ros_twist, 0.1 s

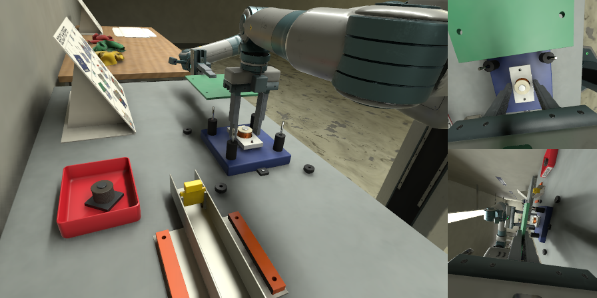R 613 -285 929, -23 97 0, 0 0 -100, 6. L 553 -32 861, 0 0 -100, -97 -24 0, 60. Base. Camera 736 568 1175, -18 -84 -51, -98 17 7

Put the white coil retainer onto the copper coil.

right_twist: {linear: {x: 0.000, y: 0.006, z: 0.004}, angular: {x: 0.00, y: 0.00, z: 0.00}}
right_gripper: {position: 0.001}
left_twist: {linear: {x: 0.003, y: 0.008, z: 0.122}, angular: {x: 0.00, y: 0.00, z: 0.00}}
left_gripper: {position: 0.060}
cmd_vel: {linear: {x: 0.000, y: 0.000}, angular: {z: 0.00}}
